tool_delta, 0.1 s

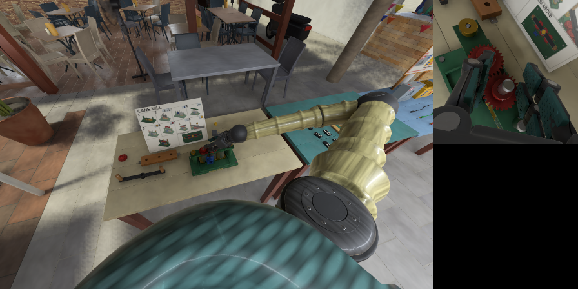R -35 679 548, -61 73 30, 43 -1 90, 42. Base. Head -33 51. Camera 841, 0 78 63, 100 0 0

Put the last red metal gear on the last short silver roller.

R501500488 B500500500
